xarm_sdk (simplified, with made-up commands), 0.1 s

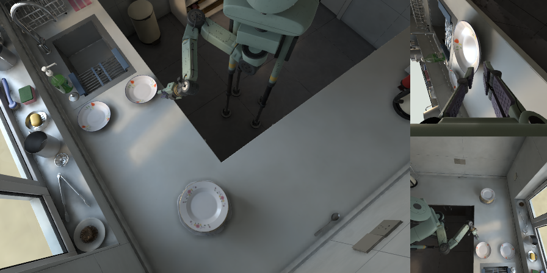R 517 -425 889, 6 -77 -63, -4 63 -77, 19. Base. Camera 1016 108 2053, -28 -16 -95, -38 92 -5
arm.set_servo_cartesian([516.6, -425.0, 888.9, -129.4, 0.3, -175.8])
arm.set_gripper_position(138)
base.move(0.0, 0.0, 0.0)

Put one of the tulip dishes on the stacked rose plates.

arm.set_servo_cartesian([505.8, -448.3, 870.9, -129.0, 0.0, -176.8])
